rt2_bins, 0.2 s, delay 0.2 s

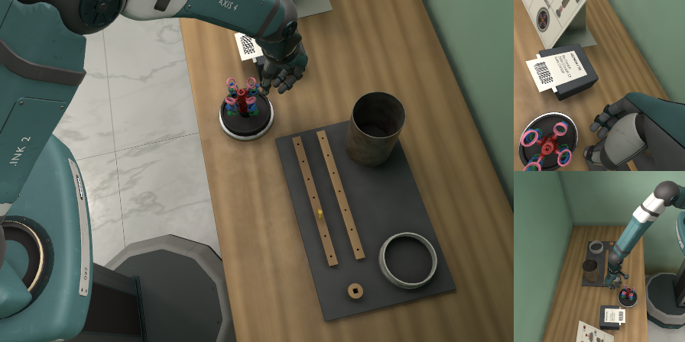R 495 298 138, -45 -15 -88, 82 34 -47, 22, tips 14 28 124, 24 65 125, 6 65 125. Base. Camera 418 -186 945, 1 36 -93, 97 -22 -8

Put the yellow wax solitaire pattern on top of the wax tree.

0 131 92 120 138 108 110 197 128 128 128 128 128 128 128 128 128 128 128 128
